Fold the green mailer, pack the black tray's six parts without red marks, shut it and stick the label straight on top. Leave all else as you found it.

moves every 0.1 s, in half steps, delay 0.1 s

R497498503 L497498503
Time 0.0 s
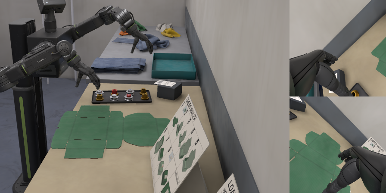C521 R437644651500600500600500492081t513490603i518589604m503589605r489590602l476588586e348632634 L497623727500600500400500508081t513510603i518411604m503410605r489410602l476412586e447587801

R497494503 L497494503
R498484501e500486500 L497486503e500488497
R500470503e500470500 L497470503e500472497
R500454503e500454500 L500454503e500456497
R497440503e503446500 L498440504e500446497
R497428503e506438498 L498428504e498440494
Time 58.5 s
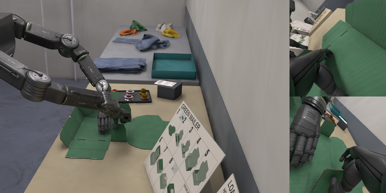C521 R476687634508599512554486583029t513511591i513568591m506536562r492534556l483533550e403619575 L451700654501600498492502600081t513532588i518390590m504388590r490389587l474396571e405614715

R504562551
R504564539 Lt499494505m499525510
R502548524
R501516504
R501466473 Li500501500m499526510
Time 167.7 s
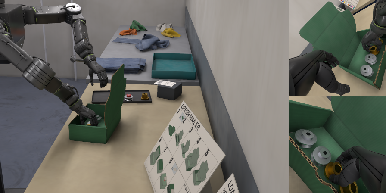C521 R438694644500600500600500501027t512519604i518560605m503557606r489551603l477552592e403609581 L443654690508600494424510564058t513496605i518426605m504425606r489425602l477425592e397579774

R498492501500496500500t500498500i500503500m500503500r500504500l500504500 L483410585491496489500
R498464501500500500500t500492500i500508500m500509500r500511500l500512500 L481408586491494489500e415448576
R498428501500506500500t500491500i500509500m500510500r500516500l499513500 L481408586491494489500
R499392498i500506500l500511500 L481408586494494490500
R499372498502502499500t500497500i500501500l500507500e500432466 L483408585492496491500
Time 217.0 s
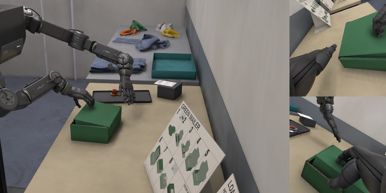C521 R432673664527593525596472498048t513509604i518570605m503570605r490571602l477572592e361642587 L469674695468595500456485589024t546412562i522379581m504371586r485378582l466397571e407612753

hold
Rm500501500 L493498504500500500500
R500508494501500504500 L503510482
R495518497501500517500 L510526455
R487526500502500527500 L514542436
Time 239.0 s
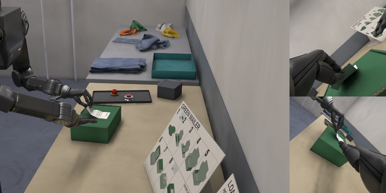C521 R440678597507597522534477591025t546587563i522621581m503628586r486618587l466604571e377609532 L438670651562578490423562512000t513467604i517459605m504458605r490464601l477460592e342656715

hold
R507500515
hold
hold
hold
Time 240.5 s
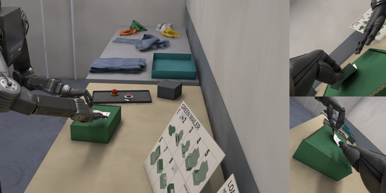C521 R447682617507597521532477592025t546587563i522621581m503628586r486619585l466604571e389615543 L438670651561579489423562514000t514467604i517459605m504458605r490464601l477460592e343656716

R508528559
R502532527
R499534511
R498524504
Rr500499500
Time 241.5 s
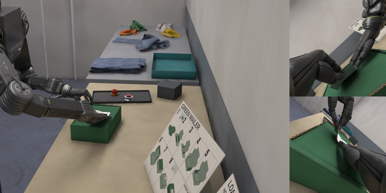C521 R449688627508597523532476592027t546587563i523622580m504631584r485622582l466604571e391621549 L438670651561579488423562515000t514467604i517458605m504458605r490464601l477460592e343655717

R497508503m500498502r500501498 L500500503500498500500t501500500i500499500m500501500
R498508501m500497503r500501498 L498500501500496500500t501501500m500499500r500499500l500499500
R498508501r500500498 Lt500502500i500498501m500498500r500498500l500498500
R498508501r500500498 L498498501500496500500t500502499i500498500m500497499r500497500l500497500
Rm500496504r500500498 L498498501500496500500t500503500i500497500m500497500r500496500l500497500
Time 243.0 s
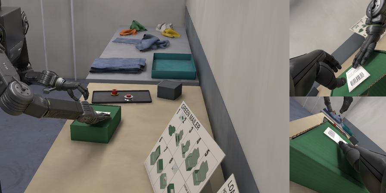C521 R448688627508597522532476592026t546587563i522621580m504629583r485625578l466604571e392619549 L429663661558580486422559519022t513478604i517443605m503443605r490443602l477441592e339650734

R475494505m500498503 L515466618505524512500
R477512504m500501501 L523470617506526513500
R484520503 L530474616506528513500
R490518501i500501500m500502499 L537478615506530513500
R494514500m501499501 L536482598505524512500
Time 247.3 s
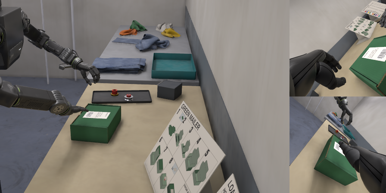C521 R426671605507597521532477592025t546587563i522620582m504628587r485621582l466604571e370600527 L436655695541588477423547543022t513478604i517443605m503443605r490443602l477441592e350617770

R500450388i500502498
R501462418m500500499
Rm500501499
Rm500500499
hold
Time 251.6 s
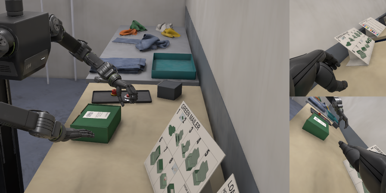C521 R441664537513597519555477580025t546587563i522621581m504629585r485621582l466604571e363591489 L484657630521583449422546542040t513487604i517435605m503434605r490434602l477433592e417623725

L532508479465484530500
L532510479465484530500
L532510479465484527500
L532510476465484527500
L532510476464484528500
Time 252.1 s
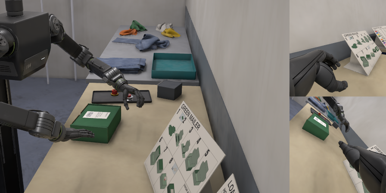C521 R441664537513597519555477580025t546587563i522621581m504629585r485621582l466604571e363591489 L491659624511571431410536523040t513487604i517435605m503434605r490434602l477433592e419630719

L530510477465484530500
L530510477465484530500
L530510477466484528500
L530510477465484530500
L530510477464484528500
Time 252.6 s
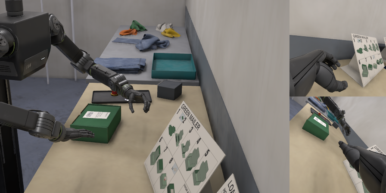C521 R441664537513597519555477580025t546587563i522621581m504629585r485621582l466604571e362591489 L498660619506554416402520505040t513487604i517435605m503434605r490434602l477433592e421635711

L530512477464484528500
L530512477465484527500
L530512477466484528500
L529512476466484528500
L529512476465484530500
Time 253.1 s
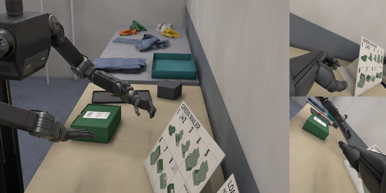C521 R441664537513597519555477580025t546587563i522621581m504629585r485621582l466604571e362591489 L504662613507532406400499492040t513487604i517435605m503434605r490434602l477433592e423640703

L529512476465484530500
L531510474465484530500
L531512474465484530500
L529512473465484530500
L530512470465484530500
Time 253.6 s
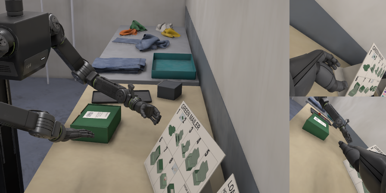C521 R441664537513597519555477580025t546587563i522621581m504629585r485621582l466604571e362591489 L511664607513510401404475485040t513487604i517435605m503434605r490434602l477433592e425643694

L531510466465484530500
L534508453465484530500
L538504437468486527500
L537498411476488521500
L535492395
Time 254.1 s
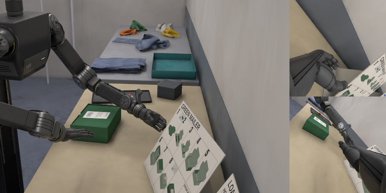C521 R440664537513597519555477580025t546587563i522621581m504629585r485621582l466604571e362591489 L518665596523490403413453484040t513487604i517434605m503434605r490434602l477433592e430645679

L523492415494496505500
hold
hold
hold
hold
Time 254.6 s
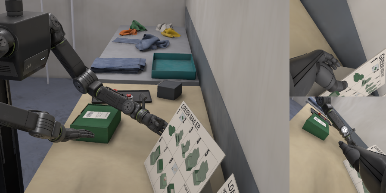C521 R440664537513597519555477580025t546587563i522621581m504629585r485621582l466604571e362591489 L522664585525488404414451484040t513487604i517434605m503434605r490434602l477433592e432645668

hold
hold
hold
L500498503
hold
hold
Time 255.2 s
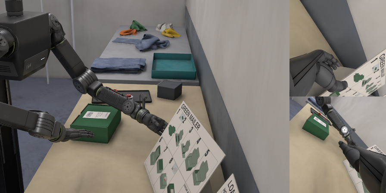C521 R440664537513597519555477580025t546587563i522621581m504629585r485621582l466604571e362591489 L522664585525488404414451484040t513487604i517434605m503434605r490434602l477433592e432645668

L498498504
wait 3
L505496481
L511492457
L514490439
L514490436
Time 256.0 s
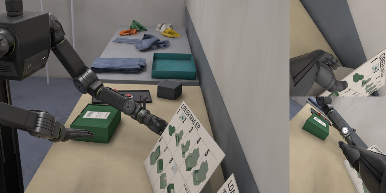C521 R440664537513597519555477580025t546587563i522621581m504629585r485621582l466604571e362591489 L523664582525488404414451484040t513487604i517434605m503434605r490434602l477433592e434643663

L510492453
hold
hold
hold
hold
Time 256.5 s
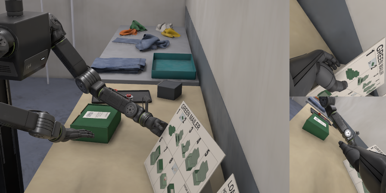C521 R440664537513597519555477580025t546587563i522621581m504629585r485621582l466604571e362591489 L525663574525488404414451484040t513487604i517434605m503434605r490434602l477433592e437640657

hold
Lt500495500i500505500m500505500r500505500l500504500
hold
Lt500495500i500505500m500505500
Lt500496500i500505500m500505500r500504500l500504500
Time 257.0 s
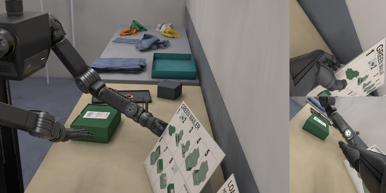C521 R440664537513597519555477580025t546587563i522621581m504629585r485621582l466604571e362591489 L525663574525488404414451484031t513483604i517439605m503439605r490439602l477436592e437640657

Lt500497500i500505500m500505500r500504500l500504500
Lt500497500i500505500m500505500r500504500l500504500
Lt500497500i500505500m500505500r500504500l500505500
Lt500496500i500505500m500505500r500504500l500505500
Lt500496500i500505500m500505500r500504500l500505500
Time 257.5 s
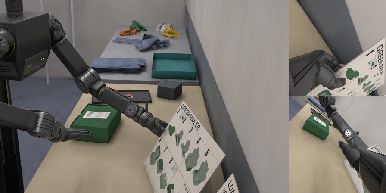C521 R440664537513597519555477580025t546587563i522621581m504629585r485621582l466604571e362591489 L525663574525488404414451484018t513478604i517447605m503447605r490445602l477443592e437640657

Lt500496500i500506500m500505500r500504500l500506500
Lt500496500i500506500m500505500r500504500l500506500
Lt500496500i500506500m500505500r500504500l500506500
Lt500496500i500506500m500505500r500504500l500506500
Lt500496500m500505500r500504500l500506500
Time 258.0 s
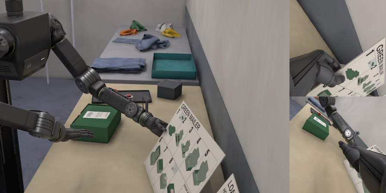C521 R440664537513597519555477580025t546587563i522621581m504629585r485621582l466604571e362591489 L525663574525488404414451484004t513472604i517455606m503455605r490451602l477452592e437640657

Lt500496500r500504500
Lr500505500
Lt500496498i500504498r500508500l500505499
L498498501500498500500t501491496i500507497m501502498r500507500
L498496504t501487495i499508497m501503498
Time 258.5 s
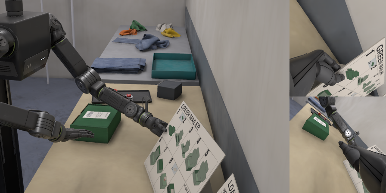C521 R441664537513597519555477580025t546587563i522621581m504629585r485621582l466604571e362591489 L525663574525488404414451484000t513470604i518458605m503458605r489459603l476459592e436640657

L501496510500502500500r500502499l501500500
L503496519500504500500r501503498l501500500
L507496530498506501500
L511496541498508501500
L513498549498510501500r500503499
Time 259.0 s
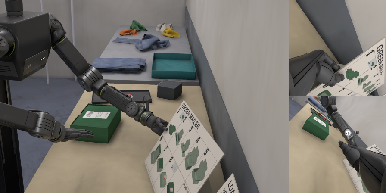C521 R441664537513597519555477580025t546587563i522621581m504629585r485621582l466604571e362591489 L526662577523488403414451486000t513470604i516459605m504458605r490459603l476459592e441638663

L515500558500512500500
L517500564501512502500
L517500564501512502500
L516498562501512502500t502487496r501504498
L512498555501510502500
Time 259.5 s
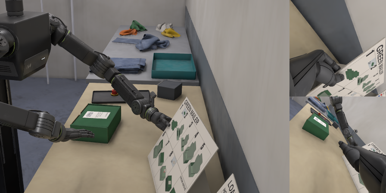C521 R440664537513597519555477580025t546587563i522621581m504629585r485621582l466604571e362591489 L530663588516488402413451492000t513470604i516459605m504458605r489459603l476459592e453624674

L512498548500508500500
L507498536500506500500
L505498525500506500500
L502498514
hold
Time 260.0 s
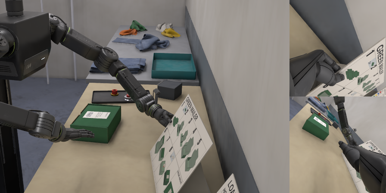C521 R440664537513597519555477580025t546587563i522621581m504629585r485621582l466604571e362591489 L532663595511488401413451496000t513470604i516459605m504458605r489459603l476459592e456619677

Li501506498m500501500r502505498
hold
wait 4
L495496504
hold
hold
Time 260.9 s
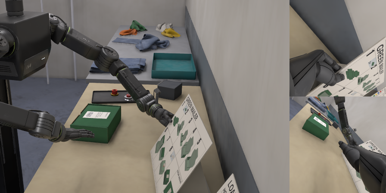C521 R441664537513597519555477580025t546587563i522621581m504629585r485621582l466604571e362591489 L532663596511488401413451496000t513470604i519459605m504458605r490459603l477459592e456619677

L496496501
hold
hold
hold
L497498503500498500500t501493498i499502499m500501500r500503499
Lt499500500i500499500m500501500r500501500
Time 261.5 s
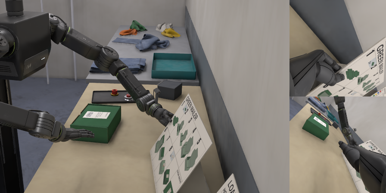C521 R441664537513597519555477580025t546587563i522621581m504629585r485621582l466604571e362591489 L531663595511488401413451496000t513470604i518459605m504458605r490459603l477459592e456619677

L497498503500496500500t500501500m500499500r500499500l500499500
L495498507t500501500i500498501m500498500r500498500l500498500
L495500531t500501499i500497501m500496500r500496500l500497500
L491502560498502501500t501502499i500496501m500496500l500496500
L481502586t500507500i500487500m500490500r500486501l499488500
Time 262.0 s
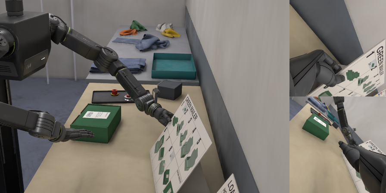C521 R440664537513597519555477580025t546587563i522621581m504629585r485621582l466604571e362591489 L531663599512488401413451495004t513473604i518458606m504455605r490456603l477456592e455620681

L470498598t500512500i500482500m500487500r500484499l500483500
L452482592500502500500t500516500i500480499m500483500r500482500l500479500
L435464581t500518500i500483499m500482500r500484499l500483501
L420448570t500518500i500482500m500482500r500483499l499482499
L414442562t500511500m500487500r500487499l500489498
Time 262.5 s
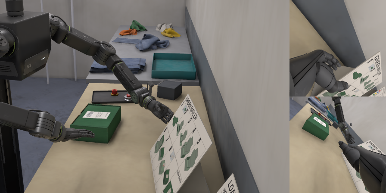C521 R441664537513597519555477580025t546587563i522621581m504629585r485621582l466604571e362591489 L522659617512489401413450495052t513495605i518431605m504431605r489431603l476428592e448617702

L411440559t500504500l501494498
L414442557t500498500
L437456540t500498500
hold
L483488504
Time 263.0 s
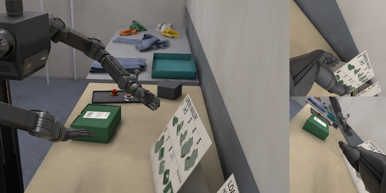C521 R440664537513597519555477580025t546587563i522621581m504629585r485621582l466604571e362591489 L508650627512488401413450495062t513498605i518424606m504424605r489423602l478425592e435617719

L492494499499502498500
hold
hold
hold
hold
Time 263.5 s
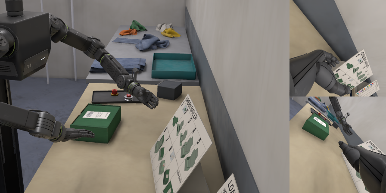C521 R441664537513597519555477580025t546587563i522621581m504629585r485621582l466604571e362591489 L507649627511488401413451496062t513498605i518424606m504424605r489423602l478425592e435616719

hold
hold
hold
hold
hold
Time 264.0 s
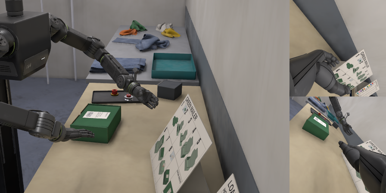C521 R441664537513597519555477580025t546587563i522621581m504629585r485621582l466604571e362591489 L507649627511488401413451496062t513498605i518424606m504424605r489423602l478425592e435616719

hold
